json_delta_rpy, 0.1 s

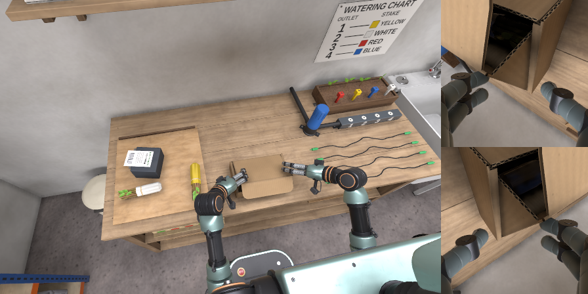R 469 -113 109, 60 49 -63, -9 82 56, 57, tips 0 -38 146, 12 35 147, -12 37 146. L 474 122 109, 58 -52 -62, 13 81 -57, 57, tips 0 38 146, 12 -35 146, -12 -37 147. Base. Camera 139 252 922, 50 -10 -86, -20 -98 0

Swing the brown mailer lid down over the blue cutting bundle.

{"right": {"position": {"x": 6.6, "y": -0.9, "z": 9.6}, "rotation": {"roll": 0.3, "pitch": 0.5, "yaw": -0.2}}, "left": {"position": {"x": 8.6, "y": -1.4, "z": 8.6}, "rotation": {"roll": -0.2, "pitch": 0.5, "yaw": -0.5}, "grip": 0.44, "index": {"index_x": 0.0, "index_y": -1.5, "index_z": -0.4}}}
